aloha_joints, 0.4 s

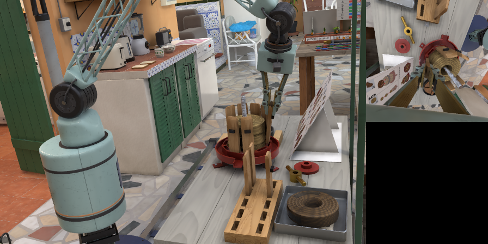R joints 31 36 98 16 56 -92, 704 -320 237, 0 27 -96, -77 61 17, 11. Torso joints 42. Base. Camera 13 -1497 690, 27 91 -33, 94 -32 -13
[0.547, 0.622, 1.703, 0.282, 0.978, -1.609, 0.06, 0.042, 0.000, 0.000, 0.000]

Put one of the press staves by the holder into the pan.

[0.547, 0.625, 1.713, 0.284, 0.964, -1.613, 0.00, 0.042, 0.000, 0.000, 0.000]
